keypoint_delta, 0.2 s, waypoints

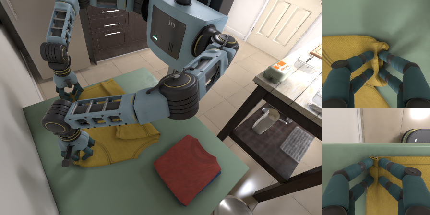R -333 581 514, 0 100 0, 78 0 63, 8, tips 19 -13 131, 19 11 130, -19 11 130, -19 -12 131. L -209 580 243, -1 100 0, -99 -1 -13, 8, tips 19 12 131, 19 -12 130, -19 -12 130, -19 12 131. Base. Camera 596, 11 76 64, 99 -14 0

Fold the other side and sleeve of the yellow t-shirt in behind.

R501503501504499504495499496t500504500i500497501m500497501r500505500 L501503500507500501494499499t500496500i500504500m500503500r500495500 B500500500
